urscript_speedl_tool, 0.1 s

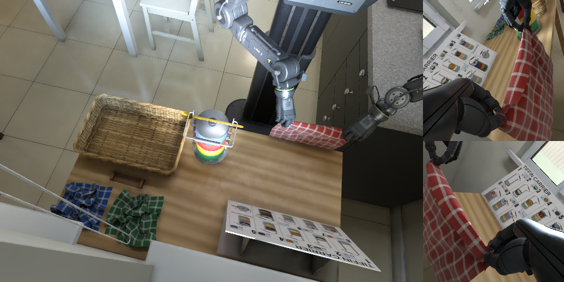R 302 901 502, 0 100 0, 22 0 -98, 0, tips 16 39 103, 20 50 106, 5 43 104, -8 36 47, -18 35 43. L 530 901 450, 0 100 0, 80 0 61, 0, tips 13 -36 103, 20 -47 105, 5 -45 105, -8 -36 47, -18 -35 43. Base. Camera 1069, 4 91 42, 100 -4 0

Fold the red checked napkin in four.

speedl(in_tool([-0.037, 0.087, 0.032, 0.00, 0.00, 0.00]), a=5) # right
rq_move(255) # right
set_thumb([0.000, 0.000, 0.000]) # right
set_index([0.000, 0.000, 0.000]) # right
set_middle([0.000, 0.000, 0.000]) # right
set_ring([0.000, 0.000, 0.000]) # right
set_little([0.000, 0.000, 0.000]) # right
speedl(in_tool([-0.059, -0.073, 0.033, 0.00, 0.00, 0.00]), a=5) # left
rq_move(255) # left
set_thumb([0.000, 0.000, 0.000]) # left
set_index([0.000, 0.000, 0.000]) # left
set_middle([0.000, 0.000, 0.000]) # left
set_ring([0.000, 0.000, 0.000]) # left
set_little([0.000, 0.000, 0.000]) # left
set_base([0.000, 0.000, 0.00])
